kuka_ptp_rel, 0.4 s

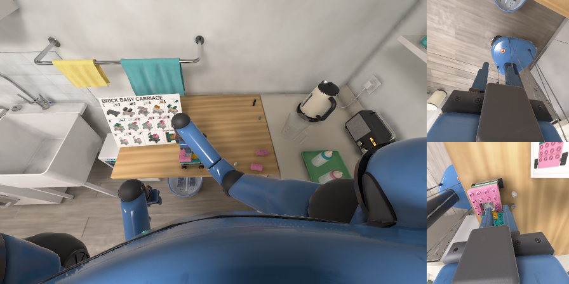R joints -32 25 85 0 -109 -50, 501 52 121, 0 0 -100, 99 -14 0, 25. L joints 6 -26 135 0 -109 -6, 265 234 91, 0 0 -100, 0 -100 0, 40. Torso joints 831. Base. Head -10 59. Camera 97 -11 833, 51 -9 -86, -17 -99 0

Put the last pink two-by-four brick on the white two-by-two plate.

R: PTP_REL {A1 7.68, A2 -6.61, A3 10.11, A4 0.45, A5 -3.16, A6 -7.94}
R: GRIP(49.6)
